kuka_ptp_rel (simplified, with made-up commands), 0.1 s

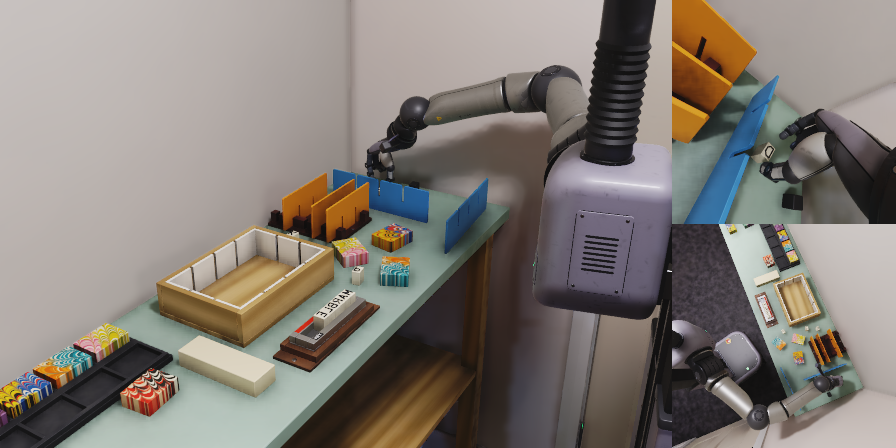R joints 135 77 24 78 79 40 -139, 500 -538 48, -1 0 -100, 83 -55 0, 26, tips 13 12 104, 13 66 105, 5 36 62, -9 34 55. Torso joints 695. Base. Camera 86 1042 734, 28 -85 -44, -95 -31 -1

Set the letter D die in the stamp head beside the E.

PTP_REL {A1 -1.04, A2 -0.35, A3 -0.13, A4 -0.25, A5 0.07, A6 -1.02, A7 0.50}
GRIP(20.3)
SET_thumb({thumb_x 0.0, thumb_y 1.2, thumb_z 0.0})
SET_index({index_x 0.0, index_y -1.8, index_z 0.0})
